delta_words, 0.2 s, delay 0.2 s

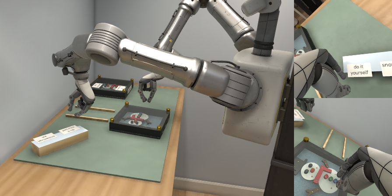R 33 515 1366, 0 100 0, -92 0 39, 5, tips 17 40 134, 25 61 135, 7 62 136, -11 43 72. L -273 521 1185, -54 83 13, -81 -55 20, 7, tips 16 -33 134, 17 -67 135, 7 -47 80, -11 -43 72. Base. Camera 635, 2 35 94, 100 -6 0

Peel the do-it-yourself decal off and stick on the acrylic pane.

R right 0 tipaway 0 open 1t500500500i500500500m500500500r500500500 L right 3 down 25 away 10 ccw 36 tipleft 6 close 1t500500500i499499500m499500500r500500499 B500500500
